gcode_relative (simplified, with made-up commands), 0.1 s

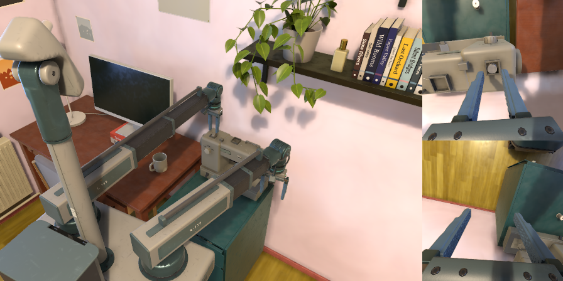R 588 -356 326, 0 0 -100, 0 100 0, 80. L 898 66 326, 0 0 -100, 14 99 0, 32. Camera -418 -552 1361, 72 34 -61, 44 -90 1

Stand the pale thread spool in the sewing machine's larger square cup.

T1 G91 G1 X0.0 Y-0.5 Z-1.0
T2 G91 G1 X0.0 Y-0.3 Z-1.0
